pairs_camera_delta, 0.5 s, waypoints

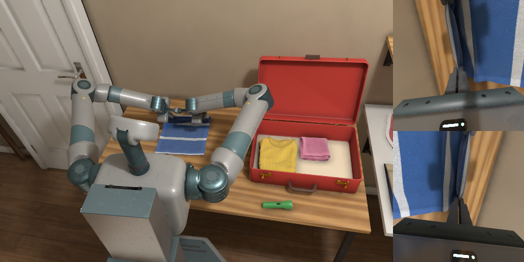R 35 -75 1813, 20 17 97, 8 -98 15, 5. L -142 -85 1849, 19 17 97, -8 98 -16, 4. Base. Camera 2050, -11 -69 -72

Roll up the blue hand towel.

R: position x=+0 y=+3 z=-1 rotation rx=+2.1 ry=-0.1 rz=-0.2 grip=-1 | L: position x=+0 y=+2 z=-1 rotation rx=+2.2 ry=+0.1 rz=-0.4 grip=-1
